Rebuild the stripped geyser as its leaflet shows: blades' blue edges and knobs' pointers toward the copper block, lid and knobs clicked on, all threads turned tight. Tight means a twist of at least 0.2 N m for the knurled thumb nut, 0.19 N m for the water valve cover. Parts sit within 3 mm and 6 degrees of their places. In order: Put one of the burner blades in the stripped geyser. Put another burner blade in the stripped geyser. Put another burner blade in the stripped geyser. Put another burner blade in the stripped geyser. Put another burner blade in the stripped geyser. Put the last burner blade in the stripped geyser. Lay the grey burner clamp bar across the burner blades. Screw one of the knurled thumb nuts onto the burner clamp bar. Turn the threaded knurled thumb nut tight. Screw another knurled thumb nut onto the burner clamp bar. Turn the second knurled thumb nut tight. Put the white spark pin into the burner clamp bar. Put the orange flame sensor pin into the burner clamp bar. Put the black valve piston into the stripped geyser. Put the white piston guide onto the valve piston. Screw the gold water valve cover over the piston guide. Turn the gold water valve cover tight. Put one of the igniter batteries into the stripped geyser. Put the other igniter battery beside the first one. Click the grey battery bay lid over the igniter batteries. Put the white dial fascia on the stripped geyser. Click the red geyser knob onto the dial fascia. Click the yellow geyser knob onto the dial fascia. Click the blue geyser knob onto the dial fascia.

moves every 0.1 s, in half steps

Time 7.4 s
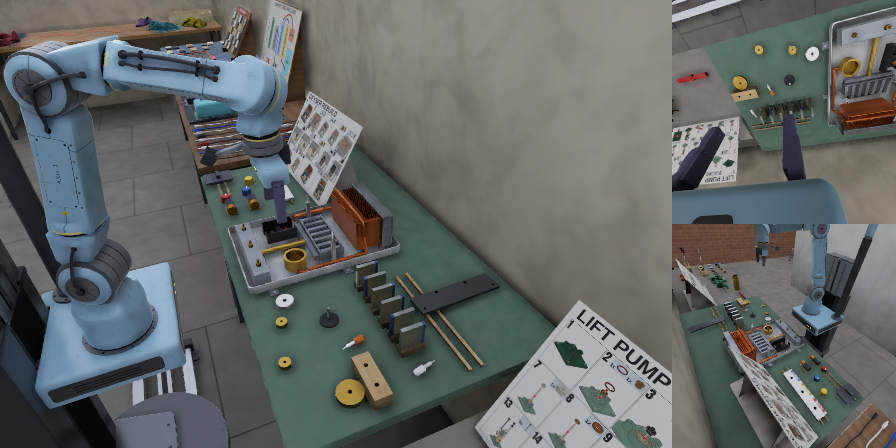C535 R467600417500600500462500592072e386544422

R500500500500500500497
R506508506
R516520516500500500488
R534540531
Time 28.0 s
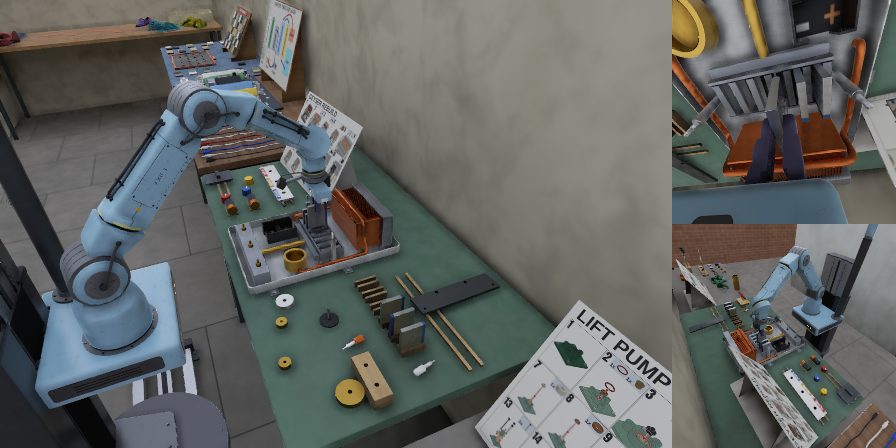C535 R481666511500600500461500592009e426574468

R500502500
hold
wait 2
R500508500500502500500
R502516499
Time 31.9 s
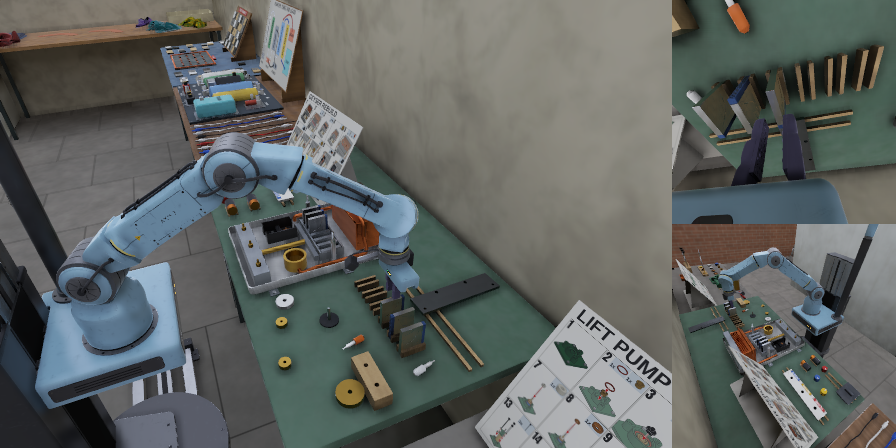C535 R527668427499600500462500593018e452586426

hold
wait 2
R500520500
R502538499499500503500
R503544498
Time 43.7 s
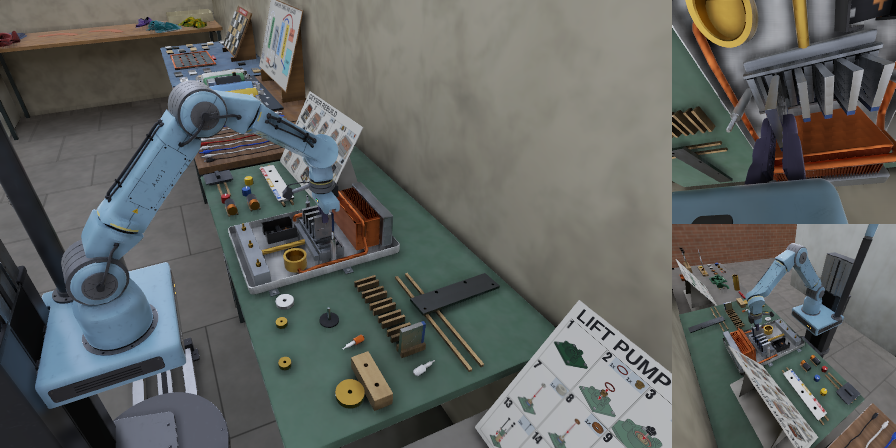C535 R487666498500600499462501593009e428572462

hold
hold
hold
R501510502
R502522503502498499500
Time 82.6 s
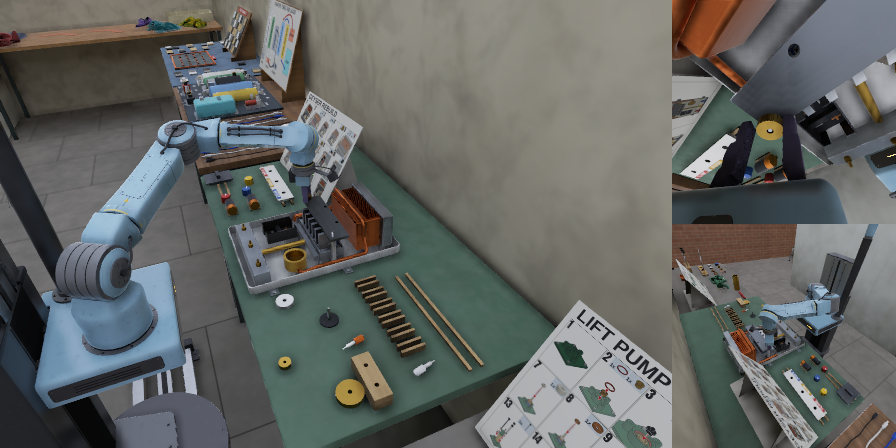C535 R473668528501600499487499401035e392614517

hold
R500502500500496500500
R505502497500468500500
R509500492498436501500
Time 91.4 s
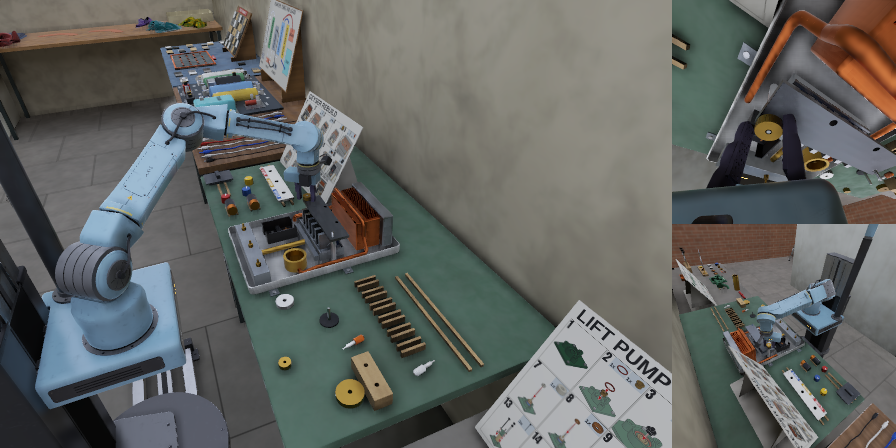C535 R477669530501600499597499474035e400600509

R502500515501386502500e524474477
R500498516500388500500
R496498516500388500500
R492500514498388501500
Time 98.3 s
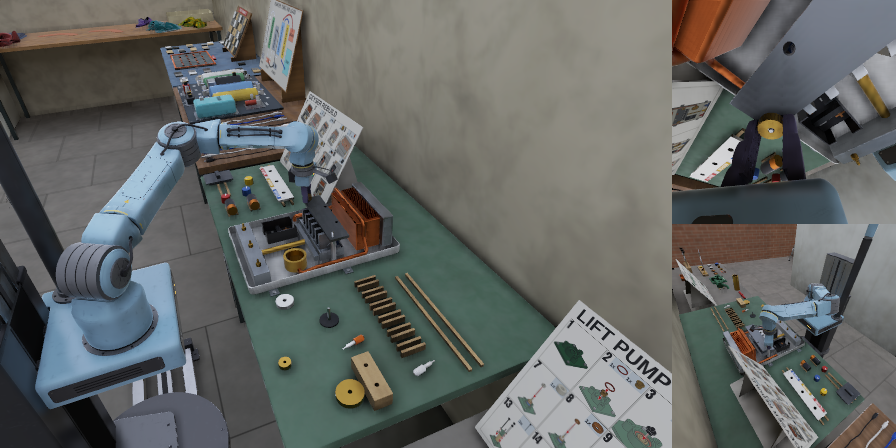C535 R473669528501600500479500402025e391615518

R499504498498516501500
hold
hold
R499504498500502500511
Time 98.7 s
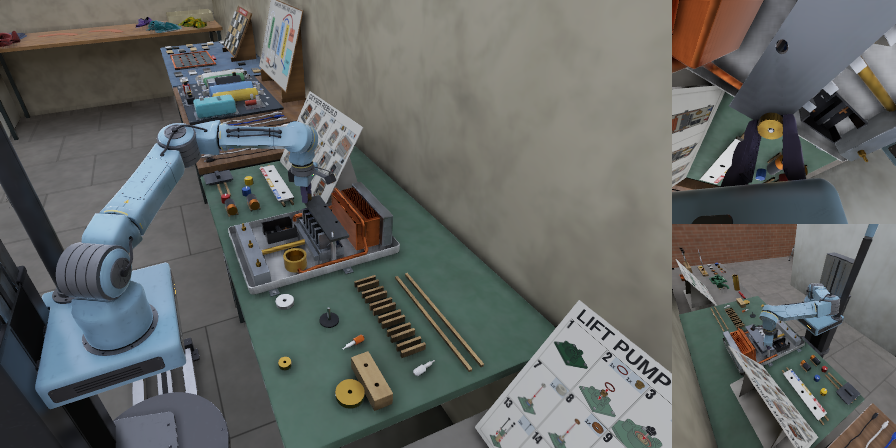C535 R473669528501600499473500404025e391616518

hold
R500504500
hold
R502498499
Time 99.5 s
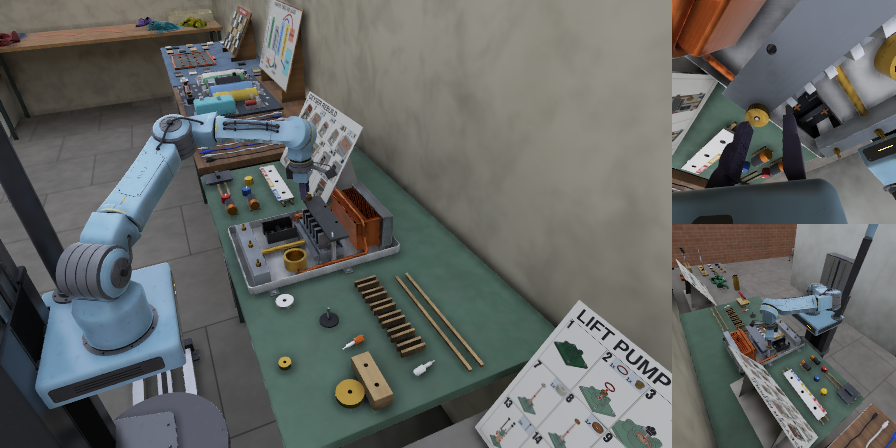C535 R472663522501600499493499400036e390609516

R496488424500414500500
R494496421500410500500
R495502422498410501500
R498502423498410501500
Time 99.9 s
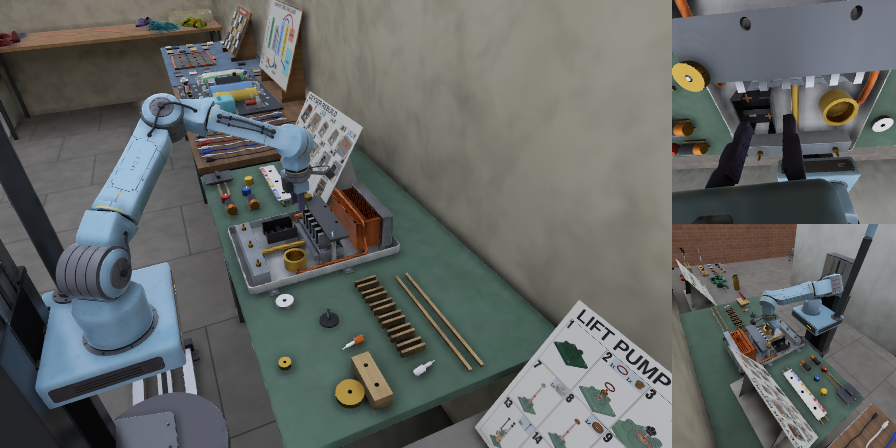C535 R471663504501600499558499418036e391593508

R497502421498410501500
R497502421498412501500
R497502421498410501500
R495502422498410501500e525442440
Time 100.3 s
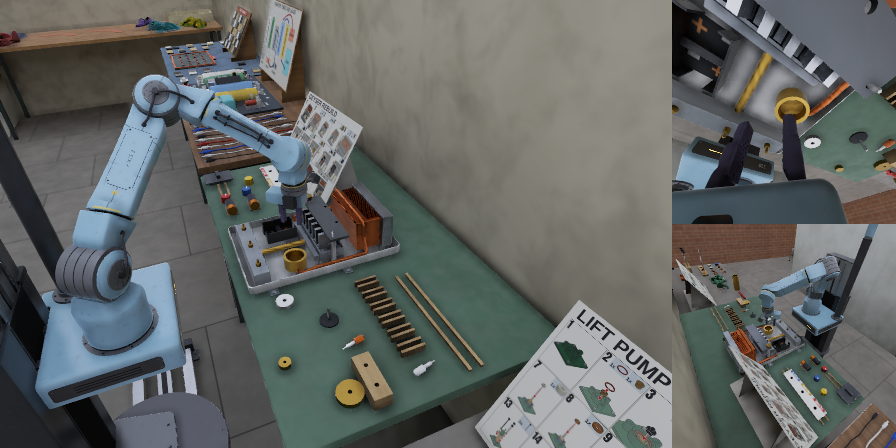C535 R470663487501600499596499473036e395578495

R495504422498410501500e526446437
R495506422498410501500e529450430
R497506421498412501500e531454425
R495506422498412501500e531458425
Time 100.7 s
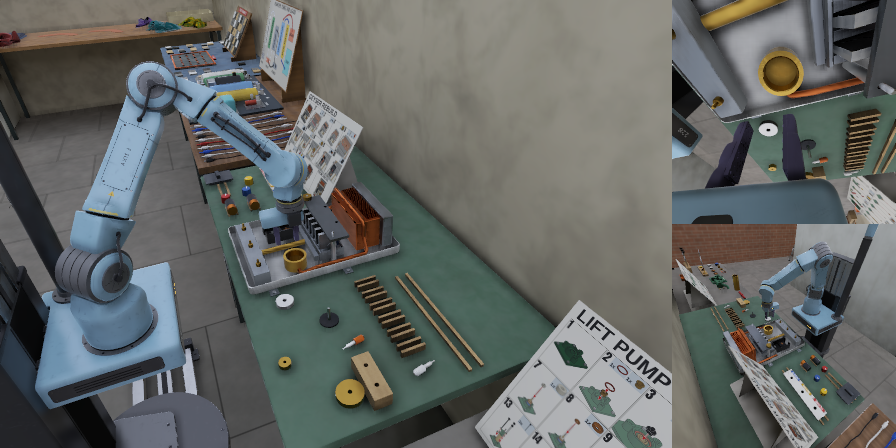C535 R468665470501600499592499540036e401567480

R497508421498410501500e531464425
R497508421498410501500e529470426
R495508422499412503500e528474429
R495510422501412502500e527478430
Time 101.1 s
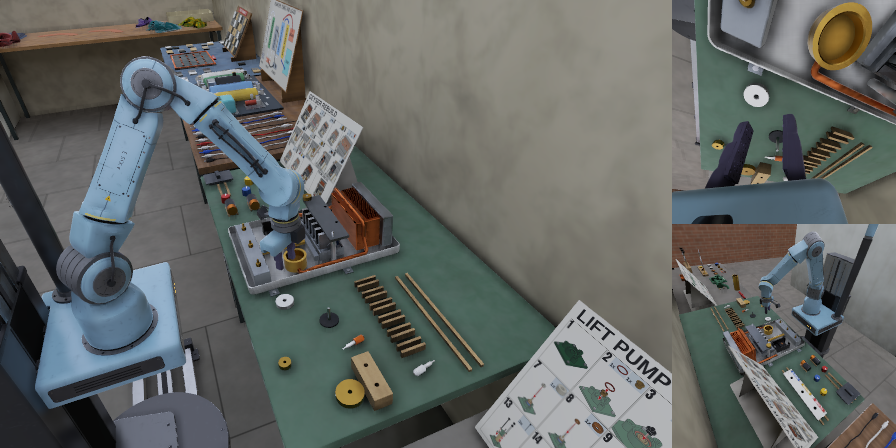C535 R467667453500600500545500589036e408560463

R495512422500410500500
R495512422497410499500
R495512422498410501500
R496514424500412500503
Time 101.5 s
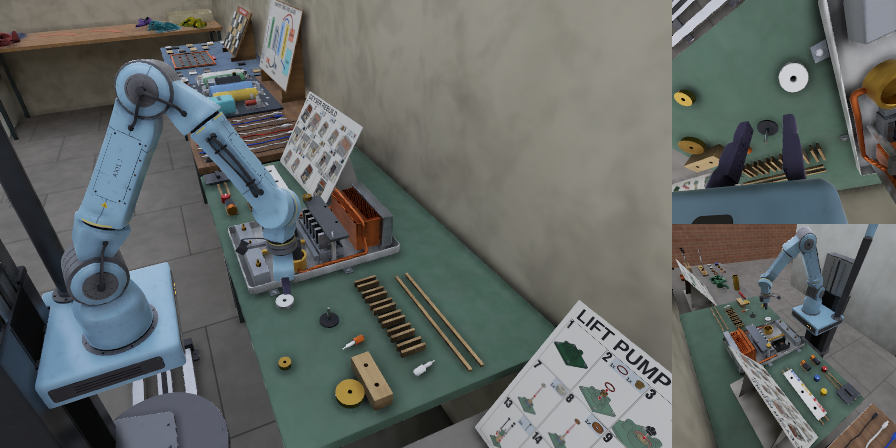C535 R466670436500600500478500598036e413557448

R495514422500410500500
R495514422500410500500
R495516422498412501500
R495516422500412500500
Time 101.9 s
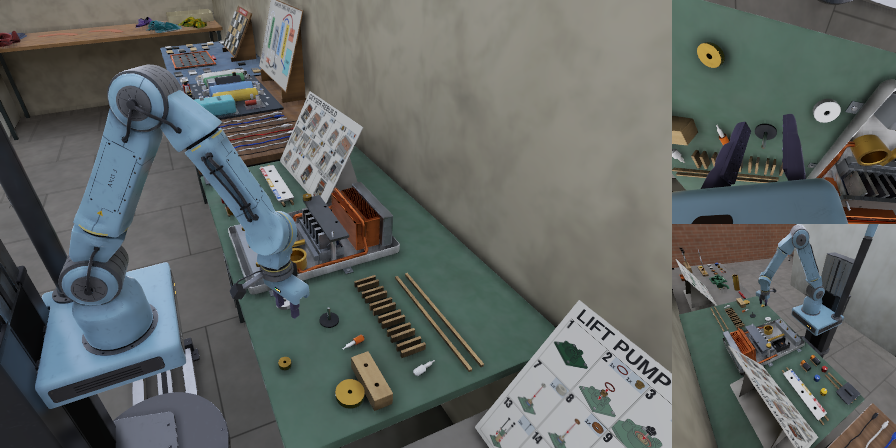C535 R465673419500600500422500562039e418556432

R495516422500410500500
R496516420500410500500
R496516424500412500500
R495516427500414500500
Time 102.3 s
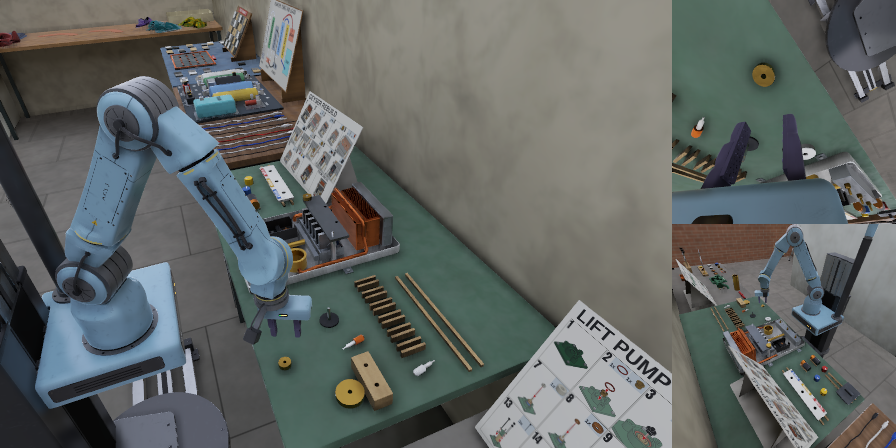C535 R463676402499600500400499499039e420557416

R496514436499426498500e504508447
R496512449499442498500
R498516471500464500500
R499520487500484500500
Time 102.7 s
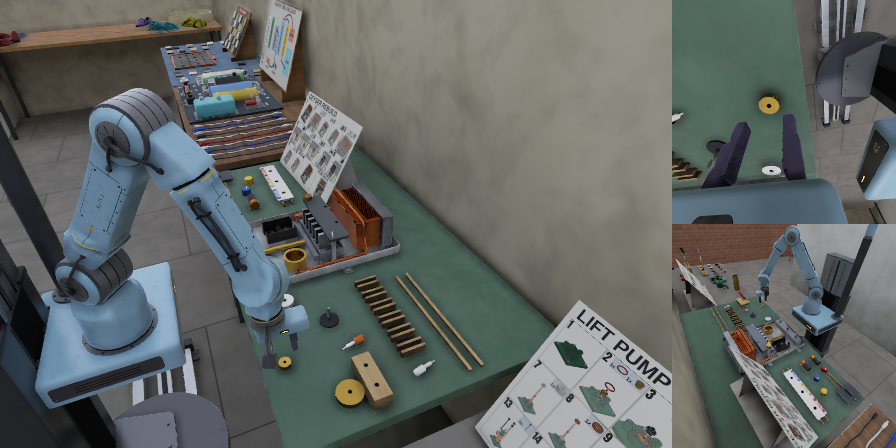C535 R463679393500600500407500464039e422559407

R500514496500496500500
R500506500
hold
hold
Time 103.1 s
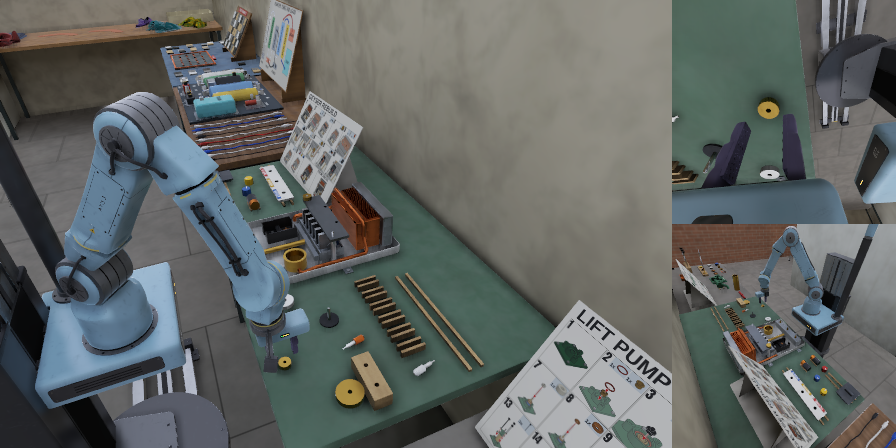C535 R463681393500600500408500462039e423560405

R500500500
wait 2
R500510500
R499522503
R502532503
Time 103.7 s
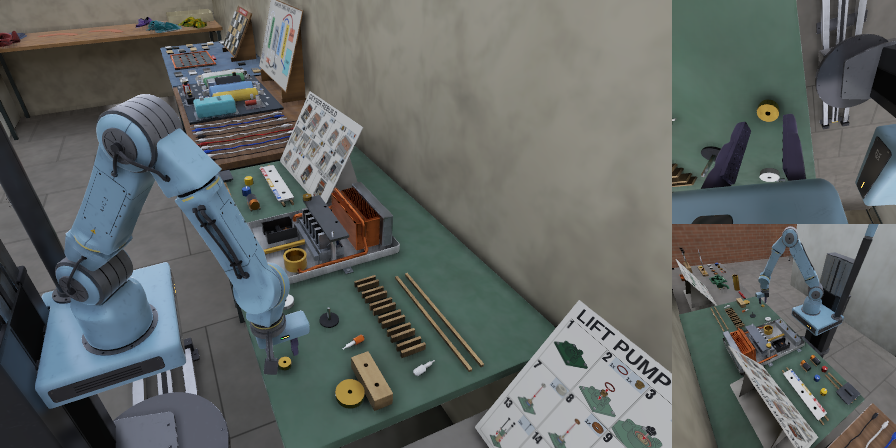C535 R463683393500600500408500462039e425562405

R505536504
R505532504
R504524502500500500461
R503514501
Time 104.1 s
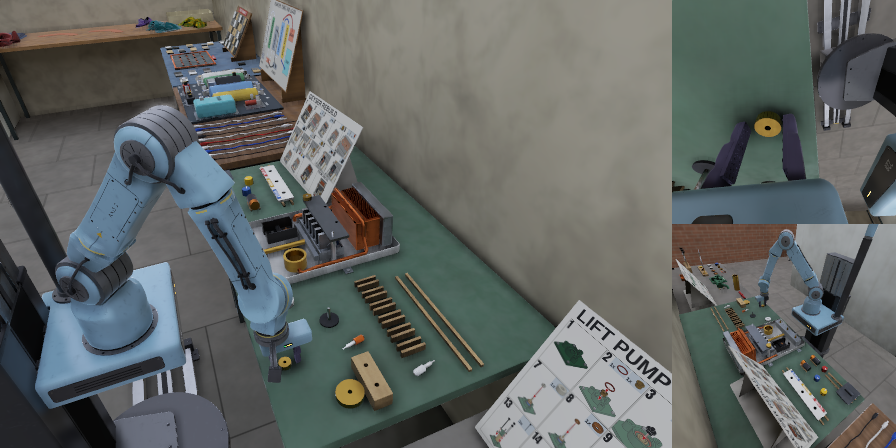C535 R463690394499600500408499462039e430566404

R505504501
hold
hold
hold
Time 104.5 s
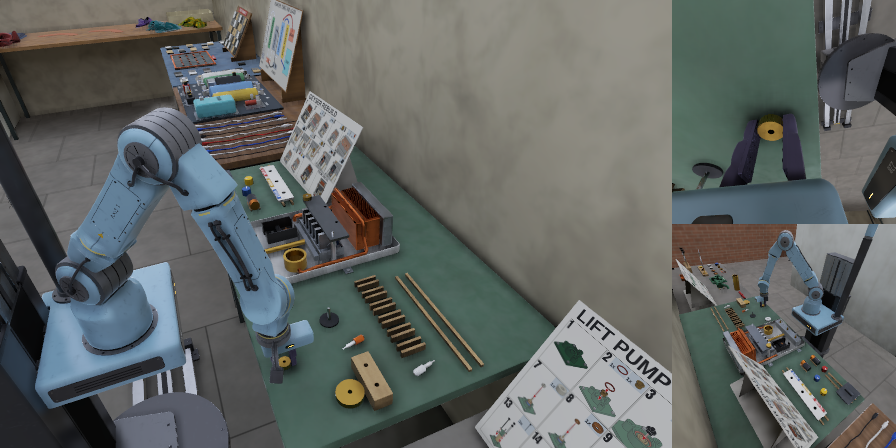C535 R464691394500600500408500462026e431566404

hold
hold
R502484508500496500500
R507468524500494500500
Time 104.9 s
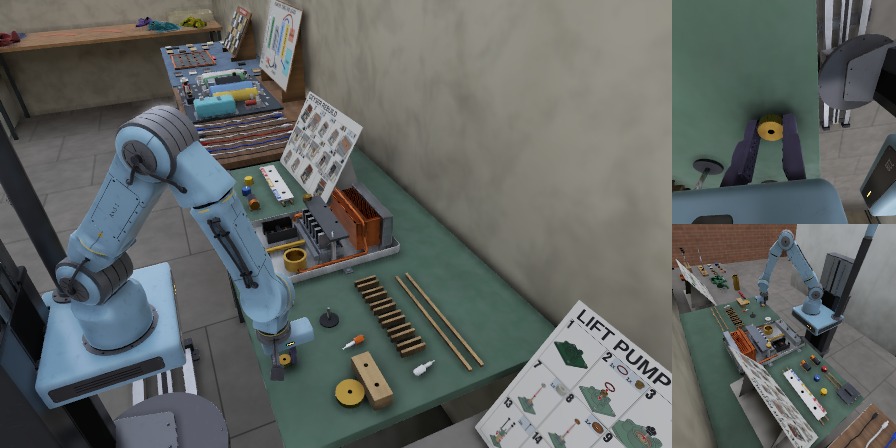C535 R465689395500600500408500460026e430566405

R519458561500486500500
R528454594501476502500
R535450614501470502500
R536448615502470499500
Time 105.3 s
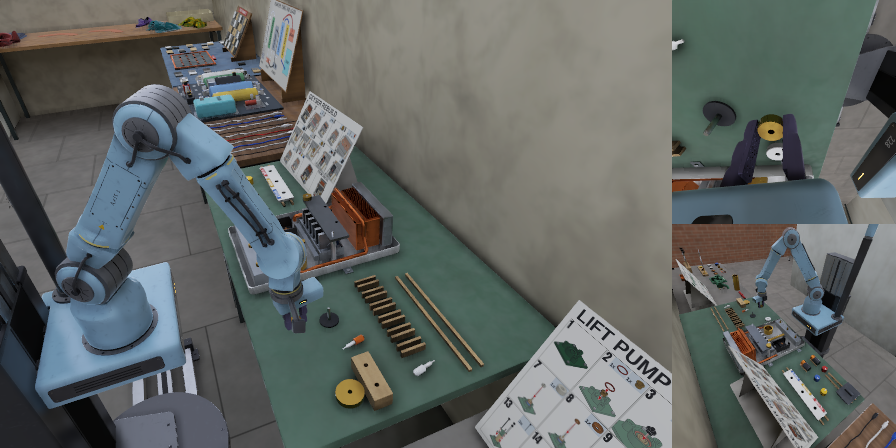C535 R471678416499600500417499444026e426561415

R536450620502468499500e486488561
R536454620500468500500e493496557
R538460623500468500500e501502550
R538464619500470500500e508508546
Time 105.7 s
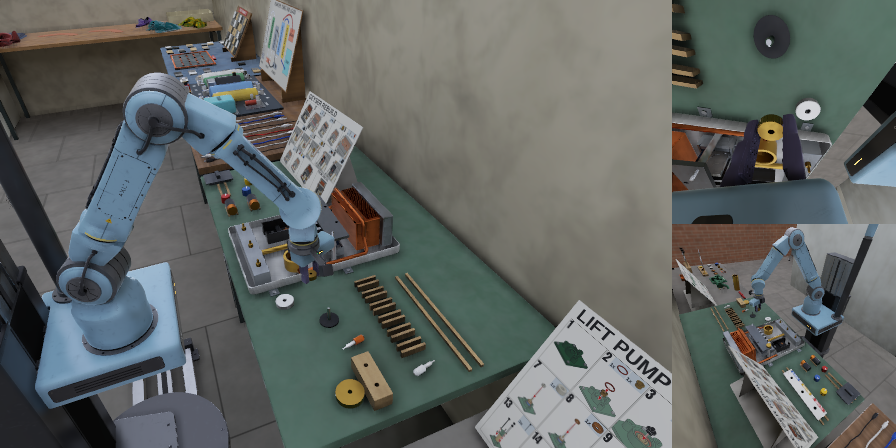C535 R478670439500600500431500428026e424559427

R538466623500468500500e513514548
R537470622500468500500e519520549
R537474617500470500500
R534478607500472500500
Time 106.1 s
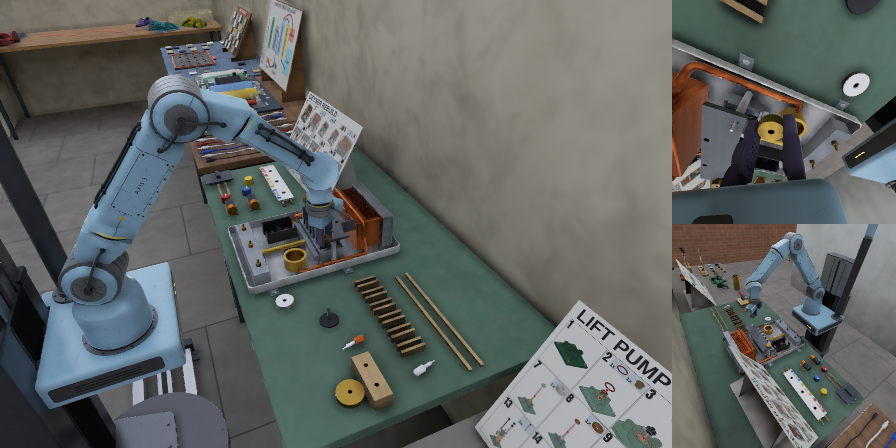C535 R488662468499600499452499412026e428563438

R527484584502478499500
R520490560502484499500
R511502535
R502514512500498500500
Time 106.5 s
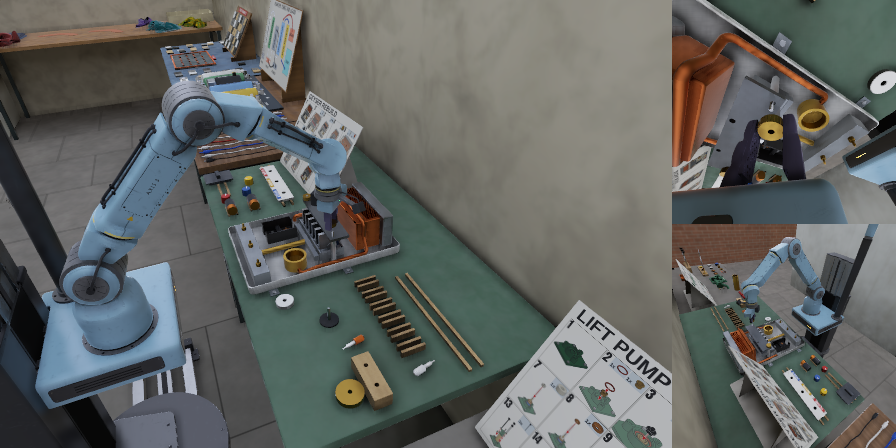C535 R492661479500600500461499408026e432568444

R501512502
hold
R500502500
hold
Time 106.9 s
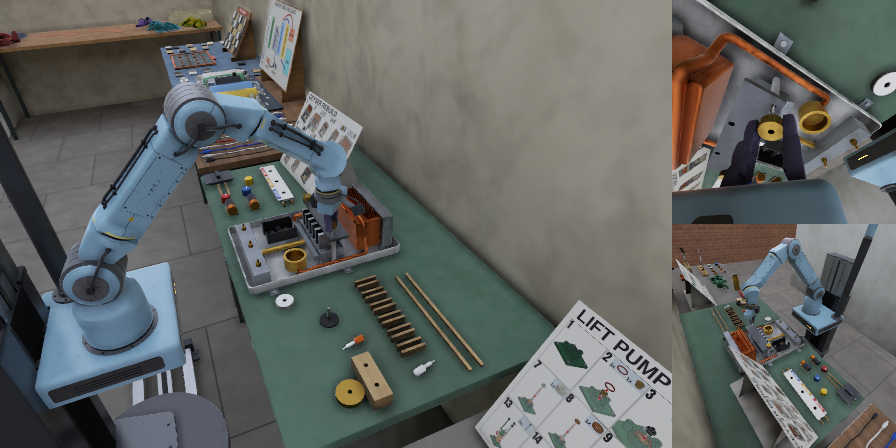C535 R492663479500600500461500408026e432569445

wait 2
R500502500
R502506499
R502510499
R503512501
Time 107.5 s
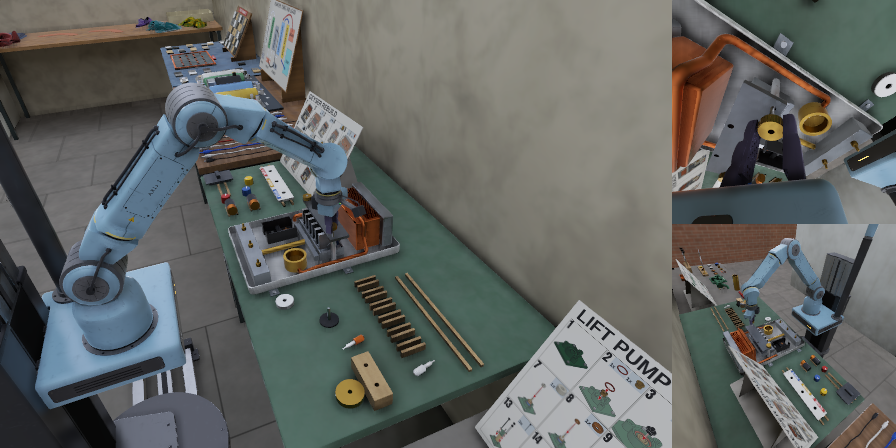C535 R492664479500600500461500408026e433569445

R503512501
R501512502499500498500
R500510500
R500510500
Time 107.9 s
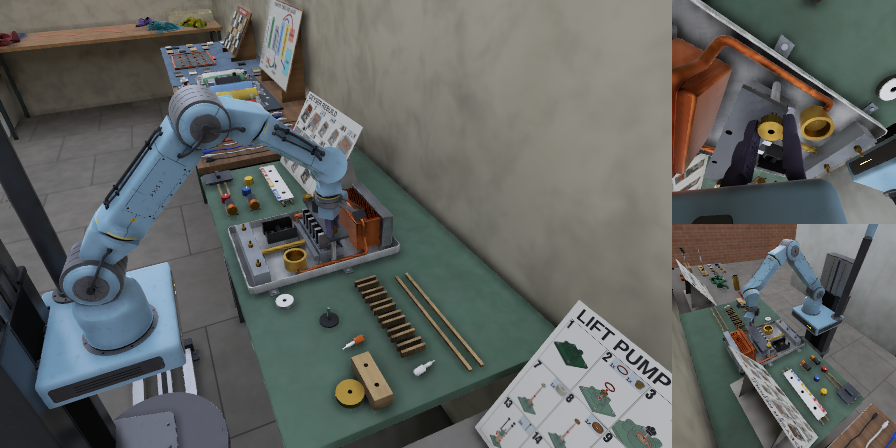C535 R492666480500600499461499408026e434570445

R500510500
R500512500
R500510500
hold
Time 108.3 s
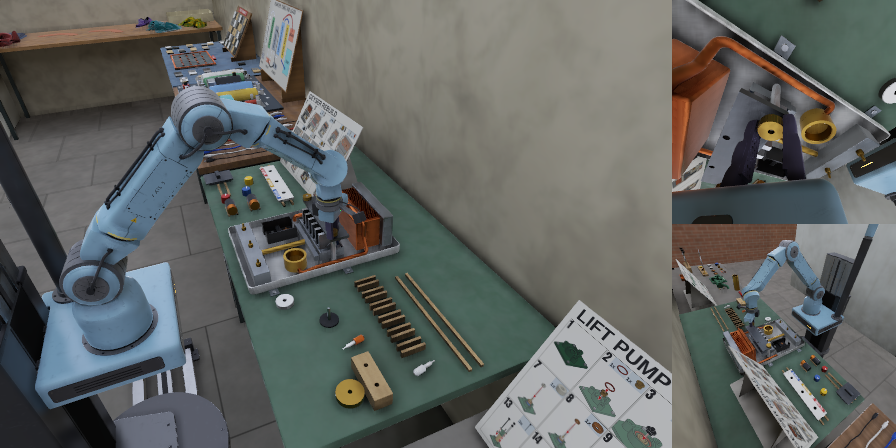C535 R492668480500600499461500408026e435571446

R500500500
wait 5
R497500502500534500500
R496502505500570500500
R495502507500592500500
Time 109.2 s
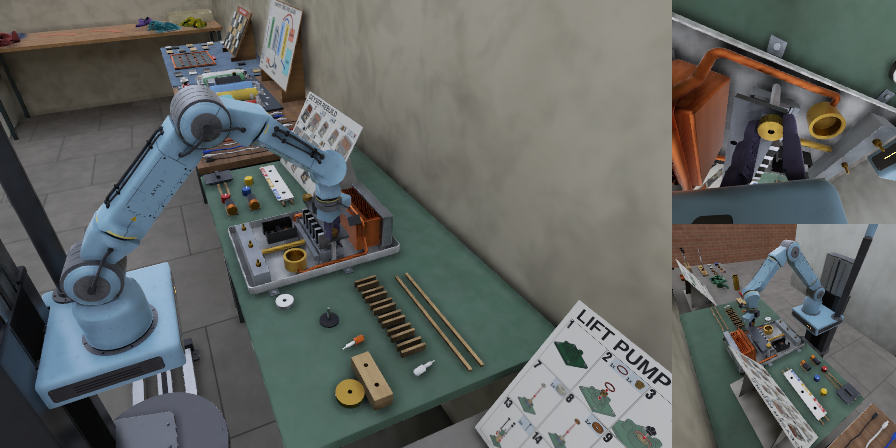C535 R492668480500600499439499421026e434571448

R494502510500604500500
R497502511500612500500
R498502513500616500500
R501502513500618500500
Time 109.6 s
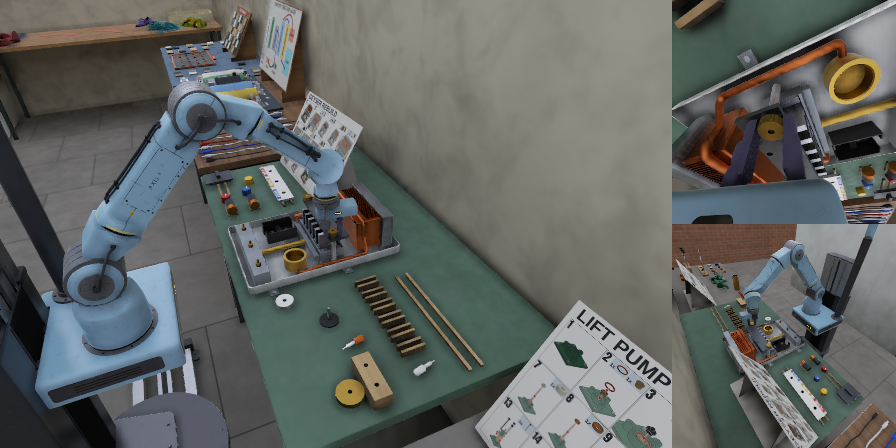C535 R490668482500600499400500492026e430570456

R505502513500616500500e483512551
R507502512500618500500e484514553
R509504511498618501500
R511504507498616501500
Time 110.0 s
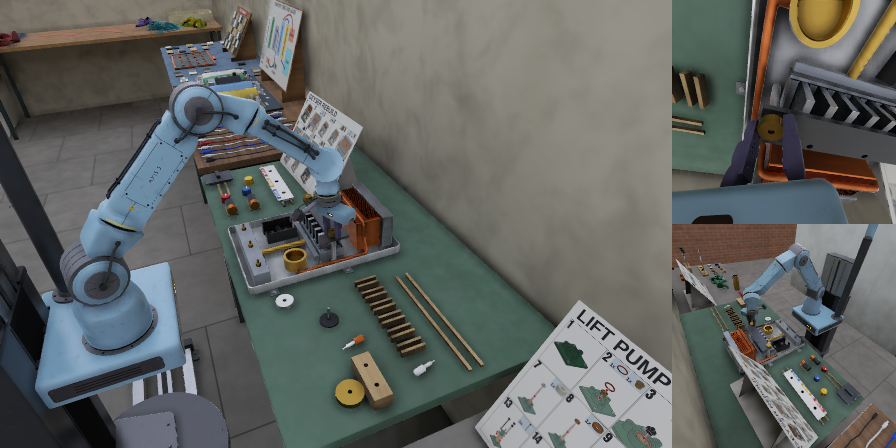C535 R491668485499600499431500572026e426573466

R512504505500616500500
R513504502500616500500
R512504500498618501500
R512504498498616501500
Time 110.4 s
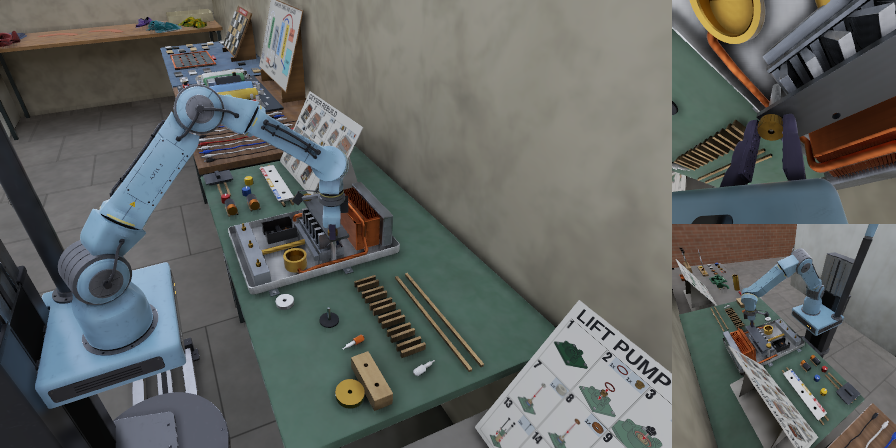C535 R494668486499600499511501599026e424577474

R511504496500616500500e491530544
R509504492500618500500
R507504492498616501500
R506504490498618501500
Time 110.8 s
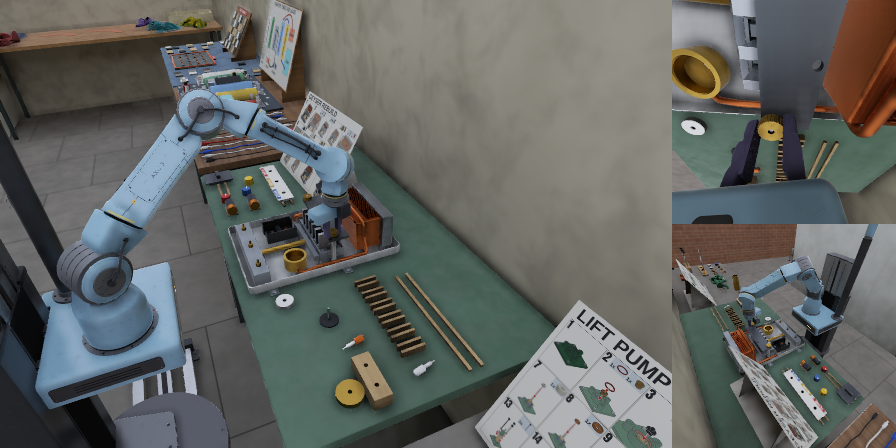C535 R496668484499600500584501554026e422583483

R503504489500616500500
R500504488500616500500
R496504489498618501500e487542546
R494504490498618501500e486546547
